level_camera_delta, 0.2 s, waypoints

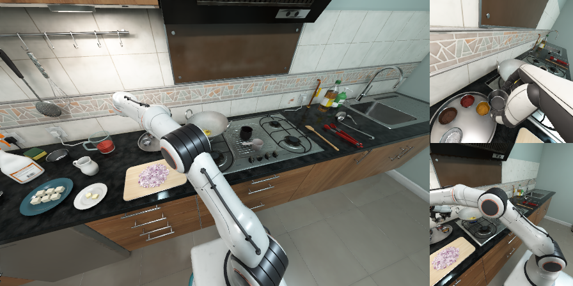R -322 497 727, -19 92 34, 79 -6 61, 36, tips 22 27 177, 22 104 178, 9 64 89, -14 61 80, -31 60 72. Base. Head -16 42. Camera 679, 0 67 74, 100 0 0

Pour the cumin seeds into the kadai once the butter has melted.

R457522493503515507485t501513498i501487498m500500500r499500501l501500500 B500500500
